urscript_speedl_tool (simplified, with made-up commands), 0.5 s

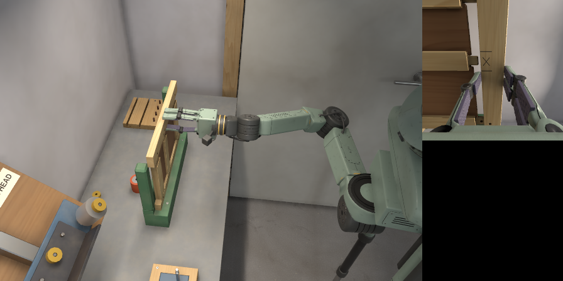R -119 753 834, -99 1 11, -1 -100 0, 44. Base. Camera 1059, 1 71 71, 100 -1 0

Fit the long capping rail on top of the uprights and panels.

speedl(in_tool([0.000, -0.008, 0.000, 0.00, 0.00, 0.00]), a=5)
rq_move(191)
set_base([0.000, 0.000, 0.000])
